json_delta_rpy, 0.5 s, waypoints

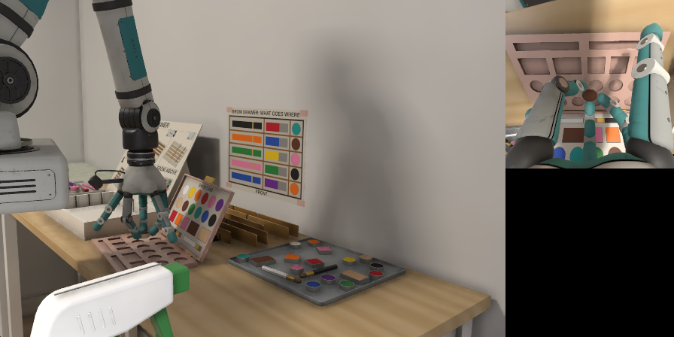R 337 189 52, 0 -1 -100, 77 63 0, 24, tips 0 -20 146, 102 -33 139, 12 16 146, -12 17 146, -102 -33 139. Base. Camera 111 -809 347, 44 89 -15, 90 -44 2

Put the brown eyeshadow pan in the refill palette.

{"arm": {"position": {"x": 0.6, "y": 51.1, "z": -16.6}, "rotation": {"roll": 0.5, "pitch": 0.2, "yaw": -6.8}, "grip": 0.06, "thumb": {"thumb_x": 0.0, "thumb_y": 3.9, "thumb_z": -1.5}, "index": {"index_x": 0.3, "index_y": -0.1, "index_z": -0.2}, "middle": {"middle_x": -2.0, "middle_y": -3.2, "middle_z": -1.4}, "ring": {"ring_x": 1.8, "ring_y": -3.4, "ring_z": -1.4}, "little": {"little_x": -0.3, "little_y": 0.0, "little_z": -0.2}}}
